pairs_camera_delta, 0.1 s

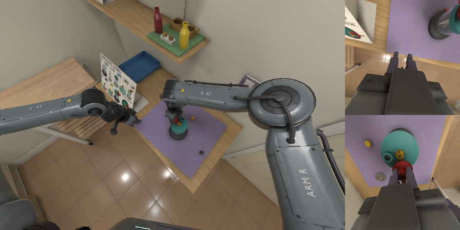R 8 18 685, 0 43 90, -57 74 -36, 23. L -207 29 670, 21 20 96, 75 59 -29, 24. Base. Camera 1682, 0 -43 -90

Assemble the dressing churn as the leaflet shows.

R: position x=+1 y=+2 z=+5 rotation rx=+0.0 ry=+0.1 rz=-0.1 grip=-23 | L: position x=+0 y=+0 z=+0 | base forward=+0 left=+0 turn_left=+0.0
